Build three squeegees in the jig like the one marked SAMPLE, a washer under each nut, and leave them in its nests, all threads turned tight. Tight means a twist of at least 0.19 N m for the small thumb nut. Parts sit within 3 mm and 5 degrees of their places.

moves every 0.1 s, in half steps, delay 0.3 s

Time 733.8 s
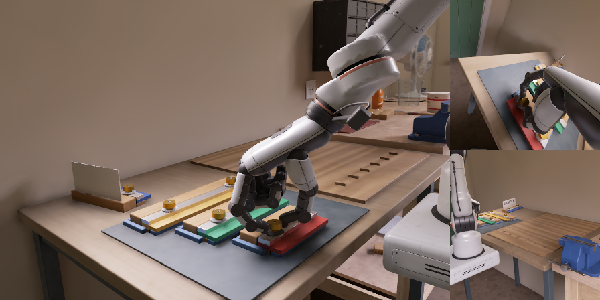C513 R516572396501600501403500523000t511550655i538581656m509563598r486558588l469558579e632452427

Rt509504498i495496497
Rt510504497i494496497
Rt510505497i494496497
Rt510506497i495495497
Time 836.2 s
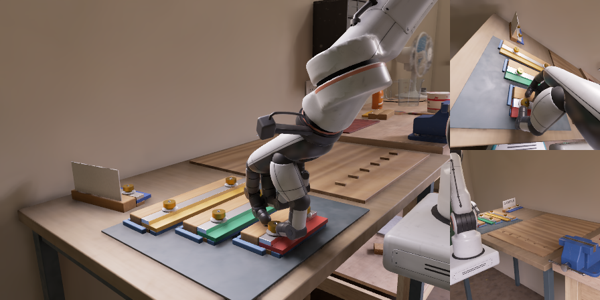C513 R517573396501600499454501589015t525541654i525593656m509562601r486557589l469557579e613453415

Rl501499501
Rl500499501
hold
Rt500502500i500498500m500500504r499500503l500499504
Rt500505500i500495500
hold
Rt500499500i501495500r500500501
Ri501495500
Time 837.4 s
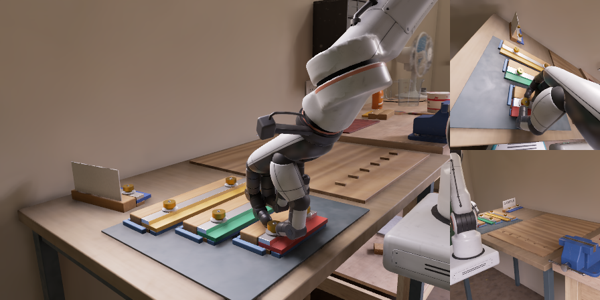C513 R517573396501600499455501589011t525542654i525586657m509562606r486557594l469555585e613453415

Ri502490495r500500496l501501496
Rt501513496i502488495m500500495r500500496l501501496
Ri502487495m500500495r500500496
Rt501514495r500501496l500501497
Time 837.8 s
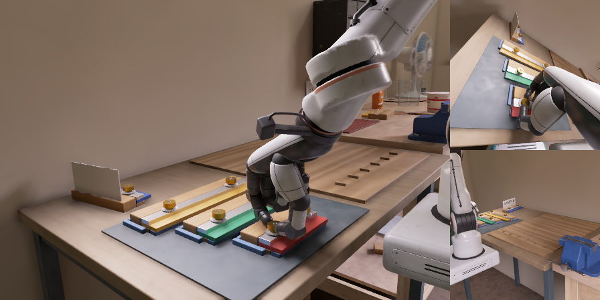C513 R517573396501600499454501589007t525544654i525585655m509561601r486557591l470556581e612454415

Rm500500496r500501496l500501497
Rm500500496r500501496l500501497
hold
Rm500501496r500501496l500501497
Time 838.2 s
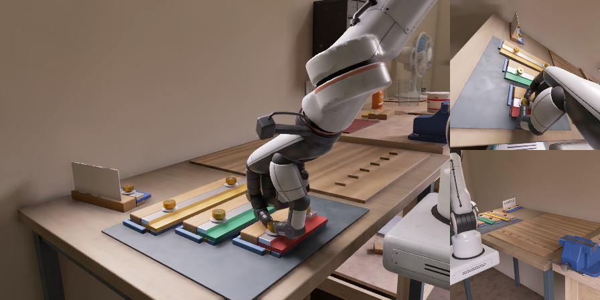C513 R517573396501600499454501589007t525545654i525584656m509561596r486558586l470557577e612453415

hold
hold
Rm500502498r499502499l500501499
hold
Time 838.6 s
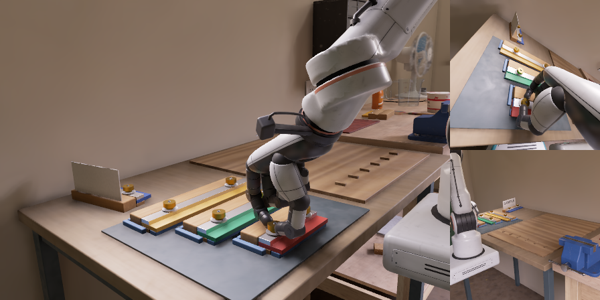C513 R517573396501600499455501589007t525545654i525584656m509562591r486559581l469559573e612453415

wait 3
R506502500500508500500
R506502500500518500500
R506502498500524500500t501516493i503485493r500501499
R504500498500524500500t501519492i503483491
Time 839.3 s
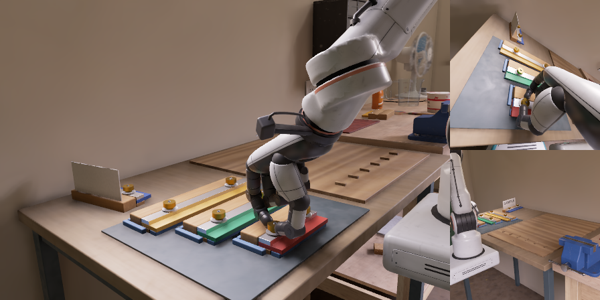C513 R517573396501600499455501589008t525545654i525584656m509564589r485560580l469560572e612454415

R504500500500522500500t503521491i504481490
R504500500500522500500t503522490i504480489
R504502500500522500500
R504502498500524500500
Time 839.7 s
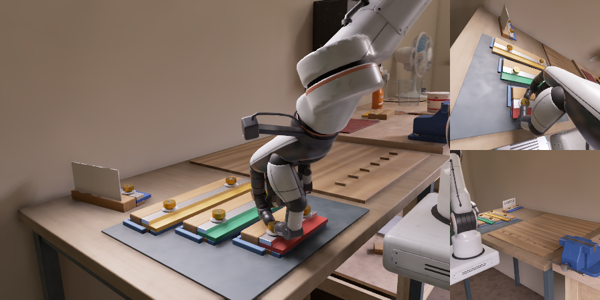C513 R517573396500600499471501596008t523545654i525584656m509564589r486561579l469560572e608455412

R504500498500524498500
R504500498500522498500t505521491i503483491
R504500498500522500500t505516493i502487494m500501499r500501499l500500499
R504500500500524500500t506512495i502491496m500501498r500502498
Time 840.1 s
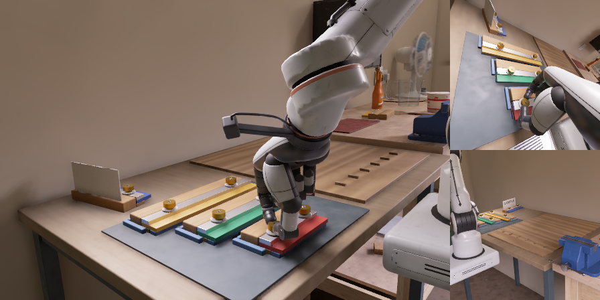C513 R517573396500600499488501599007t521545654i526583656m509564589r486561579l469560572e604456409

R504500500500524500500m500500499r500501499
R504502498500522500500t506515494i502489495l501500500
R504502496500522500500t506517492i502486493m500499501l501500501
R502502498500522500500t507519491i503484492r499499501
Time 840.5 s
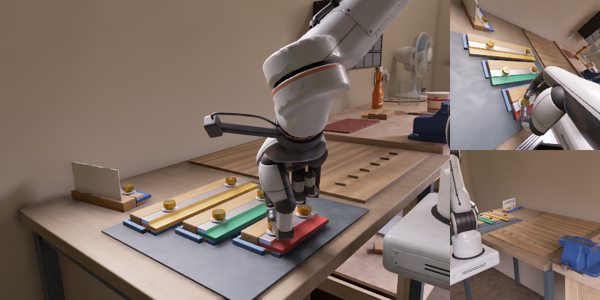C513 R518573396501600499506501600008t521545654i526583656m509565587r486562578l468560571e600458407

R502500498498514500500t507521490i503482491m500500501
Rt508522490i503482490
R502500498500502500500
hold
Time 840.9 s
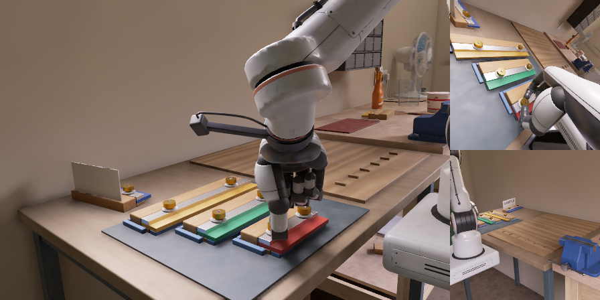C513 R518573396500600499521501598006t520546654i527583656m509564588r485561579l468560572e597459406

hold
R502500500500512500500
R500500498500522500500t509521489i500481490
R500502498500526498500
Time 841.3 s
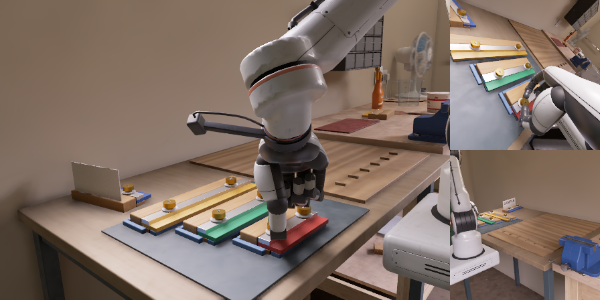C513 R518573395500600499522501598006t520546654i529583656m509564588r485561579l468560572e597459406

R502500498498526498500
R504500498500524500500t511522489i503482491
R504500500500500500500
hold
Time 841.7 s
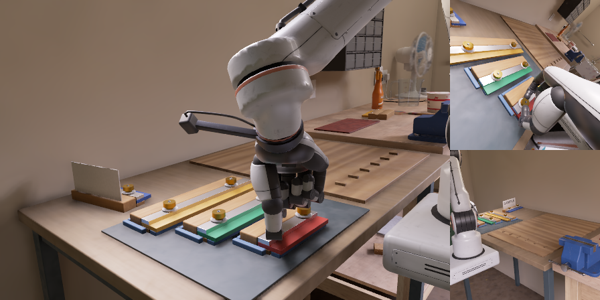C513 R517573395501600499536500593006t519546654i526583655m509564588r485561579l468560572e593461405

hold
hold
hold
Ri503484492
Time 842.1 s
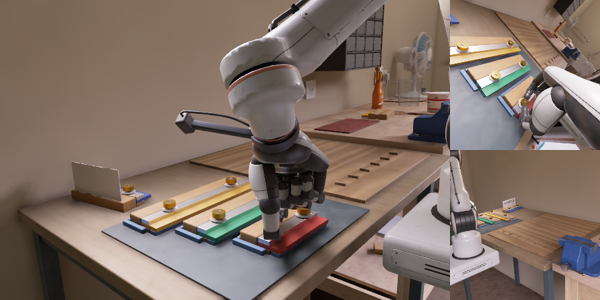C513 R517573395501600499536500593007t520546654i526583656m509564588r485561579l468560572e593461405

R502502500t505511496i501492497
Rt500499500i500499500l500500501
Ri500501500l500500501
Rt501499500i500501500l501500500
Rt502499500i500502500l501500500
Rt501497500i499503500
R504502500t503495500i499508500m500498507r500500504l500500503
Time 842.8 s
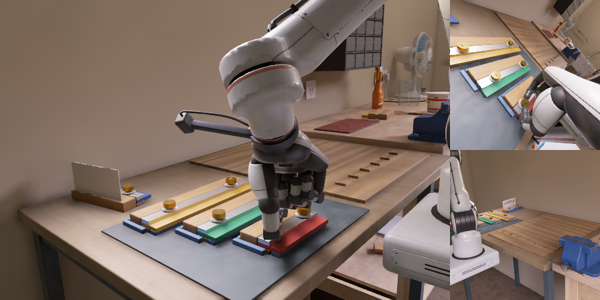C513 R517573396501600499537500593010t519543654i525585656m509564588r485561579l468560572e593461405

R504500500t504495501i499508500m500499508r500499506l501497506
R504490498t503499500i499505500m500499508r501495507l502496509
R504478498i500501500m500500509r501497508l501498505
R504458500500500502500t501502500m500500508r500501505
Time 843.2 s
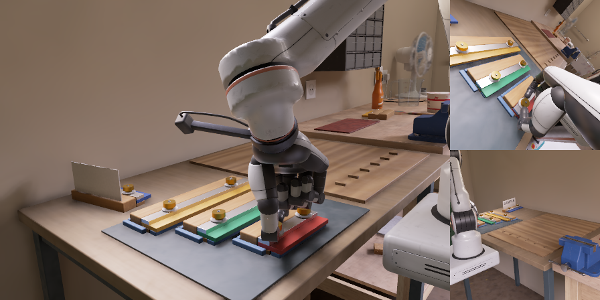C513 R517573396501600499538500593017t522539654i524592656m509562594r485561583l468559575e593461405

R502442500m500500506r500501505l501500502
R504426500
R506422502502502500500t500497500i499503500l501500502
R517430513502512500500t499491502i499509502m500500501r500499502l500500502
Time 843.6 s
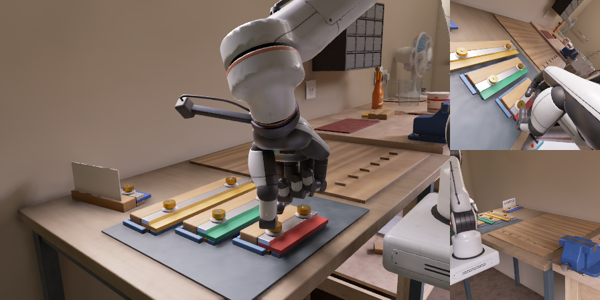C513 R517564396500600499537501593017t524540654i524593656m509562604r486559591l469557581e596459407

R531446527502522500500t496487511i497514512
R552464548502536500500t497486518i498516522
R569480567502550500500t502489518l501499501
R581494582500560498500t502495510i500504508
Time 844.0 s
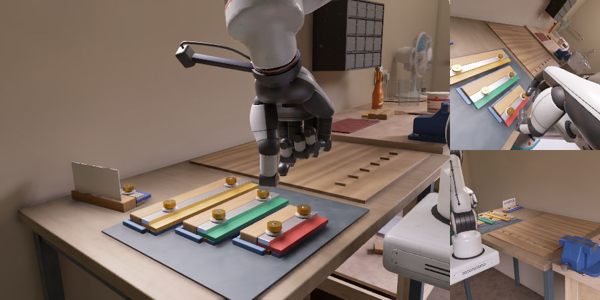C513 R521549399500600499545501589030t523532658i523603661m509562605r486557594l469556584e602456411

R588500588500566498500t500499504
R592502590502568498500t501501501
R592502590502568496500t501498501
R592502592500568496500t499498500
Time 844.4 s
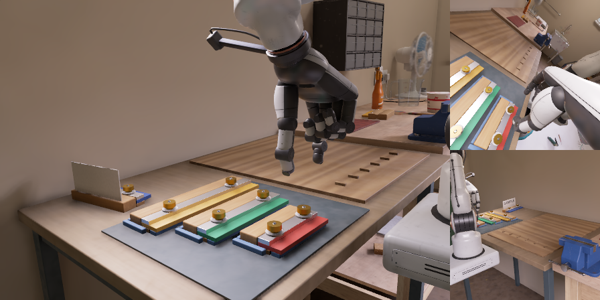C513 R536546416498600499578502563045t523521676i521613678m509562605r486557594l470555585e613453420

R590502590502566496500
R590502588502566496500
R588502586502564496500
R581502580502558496500
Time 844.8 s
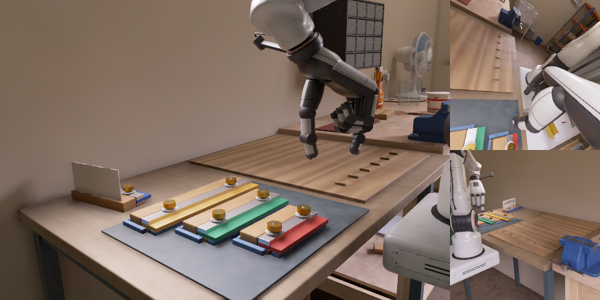C513 R555546436498600499598502517047t522520677i521613678m509562605r486557594l470555585e628452425

R573502571502552496500
R554502550502538496500
R537502532504524496500
R517500515504512496500
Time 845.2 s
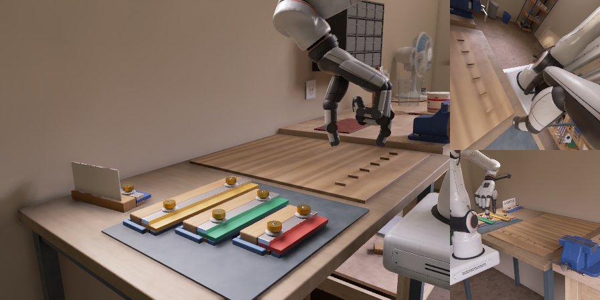C513 R572546453498600498596502474047t522520677i521613678m509562605r486557594l470555585e637453421

R508500504
hold
hold
hold
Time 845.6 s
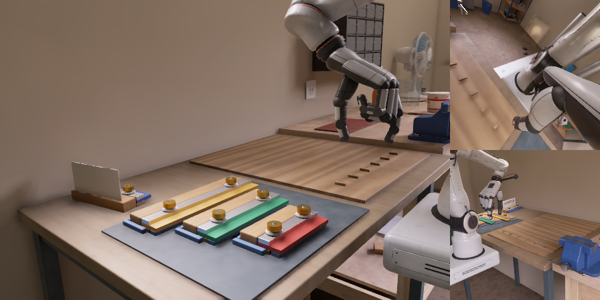C513 R576546457499600499593501462047t522520677i521613678m509562605r486557594l470555585e638453419

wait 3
R502500496
hold
R502502498
hold
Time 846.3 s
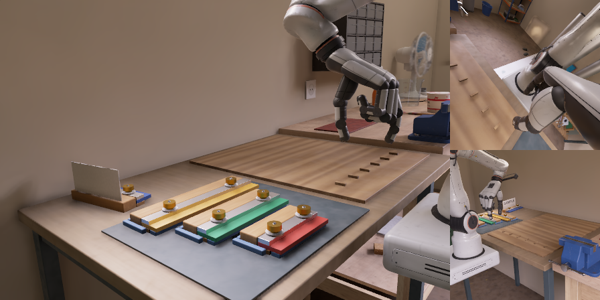C513 R577546457500600500593500463047t522520677i521613678m509562605r486557594l470555585e637453419

hold
hold
hold
hold
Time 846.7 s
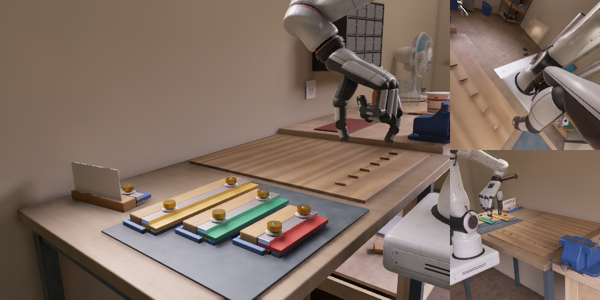C513 R576546457500600500593500463047t522520677i521613678m509562605r486557594l470555585e637453419

hold
hold
hold
hold
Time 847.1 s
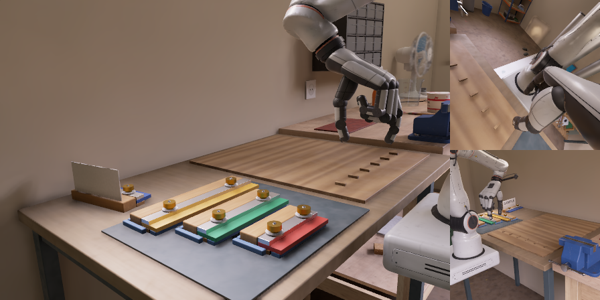C513 R576546457500600500593500463047t522520677i521613678m509562605r486557594l470555585e637453419

hold
hold
hold
hold
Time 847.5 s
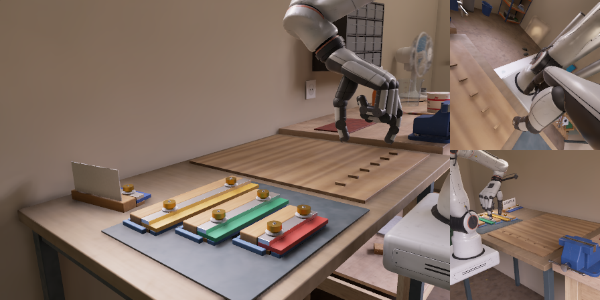C513 R576546457500600500593500463047t522520677i521613678m509562605r486557594l470555585e637453419

done
